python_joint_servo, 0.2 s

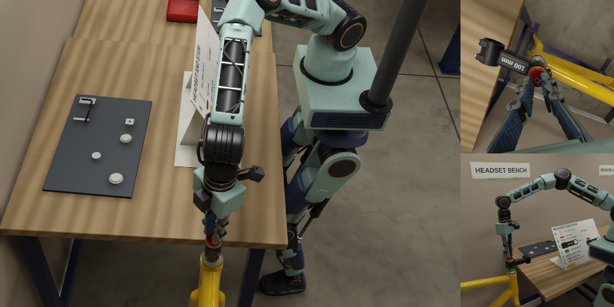R joints -29 56 52 74 -44 70 -133, 355 509 199, 0 1 -100, -59 81 0, 16. Torso joints 436. Base. Camera 427 1128 1167, -9 -65 -75, -100 5 8
arm.servo_j([-0.510, 0.978, 0.907, 1.291, -0.770, 1.220, -2.323])
arm.gripper.move(0.016)
torso.move(0.436)
base.move(0.000, 0.000, 0.000)

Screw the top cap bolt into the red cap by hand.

arm.servo_j([-0.508, 0.980, 0.910, 1.291, -0.773, 1.223, -2.352])
